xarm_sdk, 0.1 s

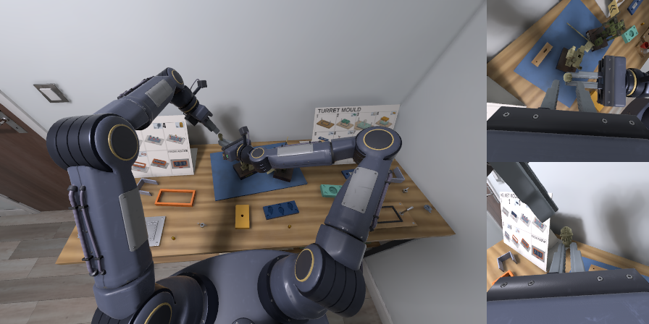R 581 -7 228, 78 55 -30, 55 -83 -10, 8. L 593 22 293, 2 -48 -87, -80 -54 28, 29. Base. Camera 49 -12 743, 62 -10 -78, -15 -99 0
right.set_servo_cartesian([580.8, -6.9, 228.1, -162.0, -71.8, 16.3])
right.set_gripper_position(60)
left.set_servo_cartesian([592.7, 22.5, 293.0, 162.3, -23.4, -48.7])
left.set_gripper_position(222)
base.move(0.0, 0.0, 0.0)

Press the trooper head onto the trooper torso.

right.set_servo_cartesian([580.5, -6.9, 228.1, -161.9, -71.7, 16.2])
right.set_gripper_position(0)
left.set_servo_cartesian([592.3, 17.2, 284.2, 161.6, -23.1, -47.7])
